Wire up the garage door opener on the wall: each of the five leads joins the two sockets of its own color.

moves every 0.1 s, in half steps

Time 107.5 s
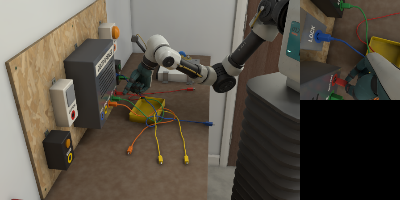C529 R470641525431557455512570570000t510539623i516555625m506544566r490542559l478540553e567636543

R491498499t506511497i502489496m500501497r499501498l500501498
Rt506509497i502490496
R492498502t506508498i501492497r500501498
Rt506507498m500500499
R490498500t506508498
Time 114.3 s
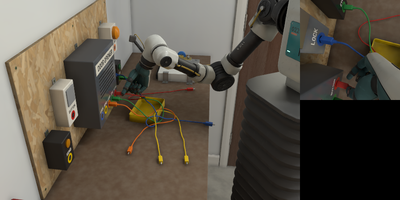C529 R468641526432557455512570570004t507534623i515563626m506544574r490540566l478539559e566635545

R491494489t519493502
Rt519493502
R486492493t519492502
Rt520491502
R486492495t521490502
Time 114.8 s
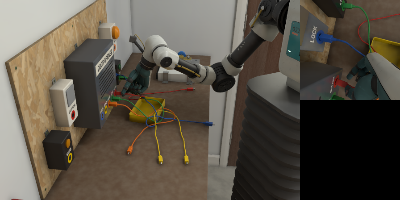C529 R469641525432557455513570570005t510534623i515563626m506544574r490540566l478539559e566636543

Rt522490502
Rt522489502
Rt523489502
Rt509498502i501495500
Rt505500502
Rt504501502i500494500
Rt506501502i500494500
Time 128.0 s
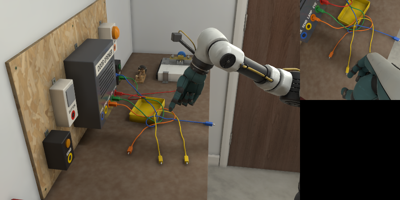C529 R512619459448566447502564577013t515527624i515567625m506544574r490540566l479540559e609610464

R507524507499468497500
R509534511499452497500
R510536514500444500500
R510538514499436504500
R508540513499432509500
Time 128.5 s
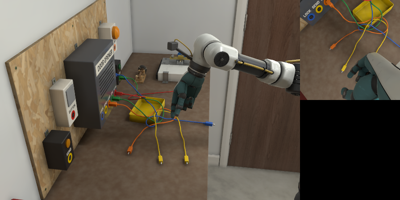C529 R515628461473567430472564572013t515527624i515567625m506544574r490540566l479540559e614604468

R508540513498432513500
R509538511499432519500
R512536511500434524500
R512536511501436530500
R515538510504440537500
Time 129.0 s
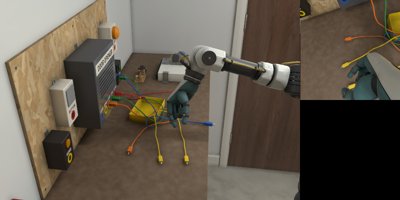C529 R519638465505564423428555542013t515527624i515567625m506544574r490540566l479540559e612606467

R515540510507444543500
R519542511510448548500
R520542509512452552500
R517542507516460550500
R514542505517470546500
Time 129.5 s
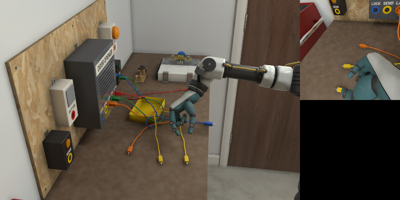C529 R523650468509574433402518507013t515527624i515567625m506544574r490540566l479540559e617605468

R511538502515480535500
R509532501511488522500
R504520498
hold
R501498498502500501500
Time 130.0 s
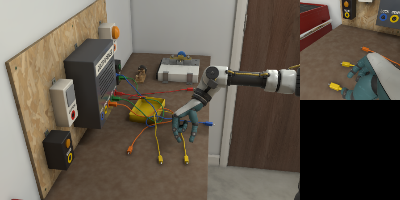C529 R524657469501580439400500498013t515527624i515567625m506544574r490540566l479540559e620606467

hold
hold
hold
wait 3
R502496497
hold
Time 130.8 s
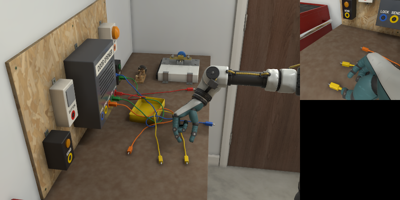C529 R524657469501580440400500498013t515527624i515567625m506544574r490540566l479540559e620605467

hold
hold
R500504483500502500500
R500512468
R502522462500504500500
R502524465500504500500
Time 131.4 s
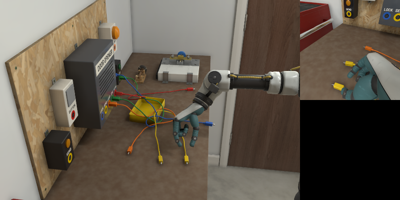C529 R524659464500580440400500499013t515527624i515567625m506544574r490540566l479540559e622607466

R502528470500506500500
R500530476
R499526484
R500522490
R502516494
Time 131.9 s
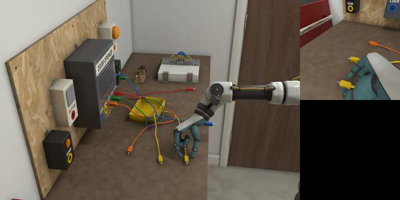C529 R524667460499580440400500502013t515527624i515567625m506544574r490540566l479540559e623612463

R501512496
R501506498
hold
hold
Rt499503500i500498500
Rt499507498i501494499m500500498r500501498l500500498
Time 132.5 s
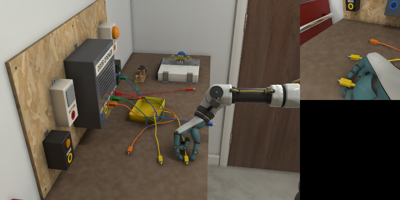C529 R525669459499580440400500502013t516528624i515567625m506544574r490540566l479540559e623614462

Rt500512497i502490498m500500497r500500497
Ri502491498m500500497r500500497l501500497
Rt500507498i501494498m500500497r500500497
Rt499502500i499498500m500500497r500500497l501501498
R499496497t499499501i499501501m500500497r500500497l500500498
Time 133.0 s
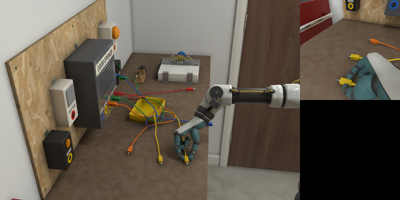C529 R525669459499580440400500502002t516535623i516560624m506544570r490540561l479540556e623614462

Rm500500497r500501498l500500498
Rt500501500i500498499m500500497l500501498
R499496497t500503500i500496499l500501499
R499490497t500504499r500501499
R499478497l500500499
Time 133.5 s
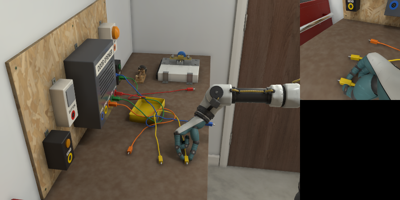C529 R525668459499580440400500502002t516535624i516560625m507544566r490541559l479541553e623613462

R494460501t500505499i501496499m500501499r500501498
R488446506501502498500
R476438513503512495500
R466438521508522488500i500495499
R457442524511534484500
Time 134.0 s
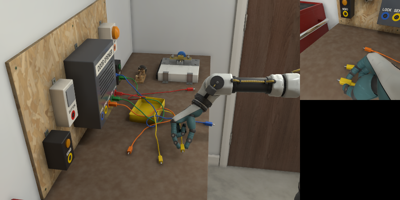C529 R520656462497581442400503509002t515536624i516560625m507545565r490542557l478541552e623607466

R450446526512544482500t500505499
R446448529514554483500t500506498i501494498m500500499
R444450532516562484500t501508498i501492498r499501499l500501499
R441454532515566486500t501509497i501491497m500500499
R438458533515568489500t501511497i502489497m500500499
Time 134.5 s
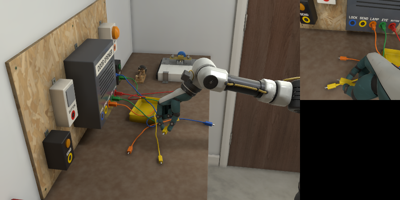C529 R507645471486588456416513553001t515536624i516560625m507545564r490543557l478542552e612617460

R438462533516568494500t501512496i502488496
R441466530517568500500t501513495i502487495m500500499r500500499
R444468529518568503500l500500499
R442470528519568508500t502514495i503486495
R440472527521566515500
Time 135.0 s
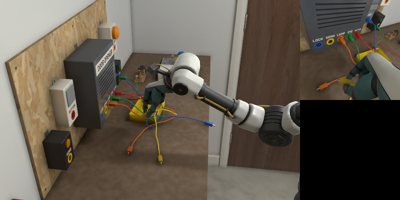C529 R491636481466592482460503592000t515537623i516559625m507545563r490543556l478542551e585628439

R440476527525564520500
R437478527530562528500
R435482523532556532500
R439492518528544529500
R445502513523528523500
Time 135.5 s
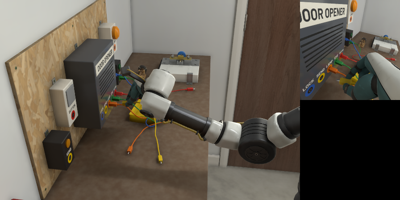C529 R475631489448582523510479597000t516537623i517559625m507545563r490543556l478542551e567626422

R461520507514514515500
R476536503
R488540499t502509497i500490497r500501500
R491530499t501505499i499494499
R495516497t502505499m500500501l501500501
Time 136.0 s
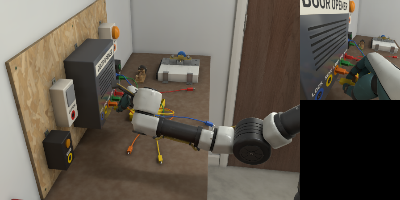C529 R468639491444577532518474595001t516537624i516560625m507545563r490543556l478542551e563624420

R497508498r500500501
hold
hold
hold
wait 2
R504494498
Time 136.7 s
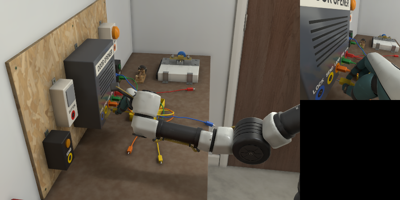C529 R467640491444577531518474595001t517536624i515560626m507545564r490543557l478542552e563624420

hold
hold
Rt500506498m500500501r500499500
hold
hold
R495498494501508503500
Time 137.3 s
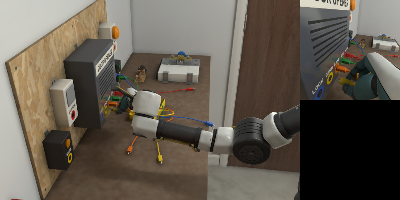C529 R468640491444577531518474595001t516536624i515560626m507545564r490542557l478542552e563624420

R487498494499516504500
R483498493
R484496499
R488498499
R490496500
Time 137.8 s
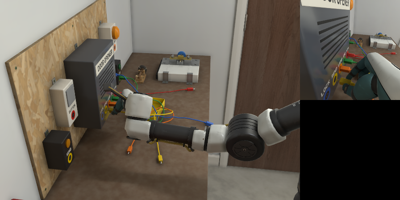C529 R464641491445576535525475594001t516536624i515560626m507545564r490542557l478542552e558620419

R494496498
R494494498502500501500
hold
R497496498t501506498i501492497
Rt502508498i502491497m500500499r500501500
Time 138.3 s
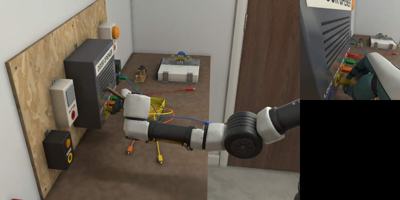C529 R463640491445576536525474593001t515536624i515560626m507545564r490542557l478542552e556618419

Rt502509497i502489496r500501499
R499496497t502511497i502488496
R497496498t503519493i503481492
R494496498t504527488i505473487
R493496500498498499500
